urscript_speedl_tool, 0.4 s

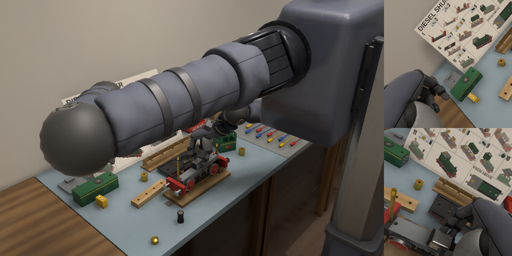R 24 675 1021, -12 98 -13, -72 0 69, 19, tips 14 29 124, 23 63 125, 6 63 125, -10 43 56, -22 42 51. L -215 513 811, 0 100 0, 48 0 -88, 34, tips 15 -13 125, 15 -80 125, 6 -44 74, -10 -40 66, -21 -39 59. Base. Camera 774, 0 48 88, 100 0 0

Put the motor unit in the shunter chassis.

speedl(in_tool([-0.004, 0.003, 0.010, 0.03, 0.09, 0.00]), a=5) # right
rq_move(246) # right
set_thumb([0.000, 0.000, 0.000]) # right
set_index([0.000, 0.000, 0.000]) # right
set_middle([0.000, 0.000, 0.000]) # right
set_ring([0.000, 0.000, 0.000]) # right
set_little([0.000, 0.000, 0.000]) # right
speedl(in_tool([0.000, 0.000, 0.000, 0.00, 0.00, 0.00]), a=5) # left
rq_move(163) # left
set_thumb([0.000, 0.000, 0.000]) # left
set_index([0.000, 0.000, 0.000]) # left
set_middle([0.000, 0.000, 0.000]) # left
set_ring([0.000, 0.000, 0.000]) # left
set_little([0.000, 0.000, 0.000]) # left
set_base([0.000, 0.000, 0.000])
